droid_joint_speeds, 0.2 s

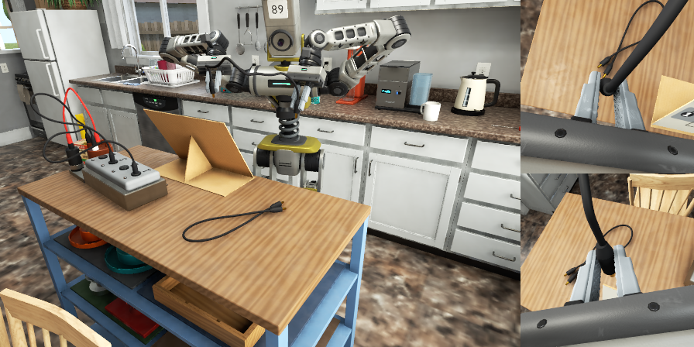R joints 133 49 -103 120 -101 66 63, 484 -135 1280, 77 19 -61, 24 -97 -1, 17. L joints 145 41 -122 112 -76 60 51, 472 138 1230, 53 -16 -83, -26 -97 2, 17. Torso joints 479. Base. Camera 1483 342 1471, -87 -28 -41, -30 95 -3

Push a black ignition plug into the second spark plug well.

[0.00, 0.03, 0.00, 0.02, 0.00, 0.00, -0.01, 1.00, 0.18, -0.05, 0.06, 0.10, 0.02, 0.17, 0.17, 1.00, 0.000, 0.000, 0.000, 0.00]
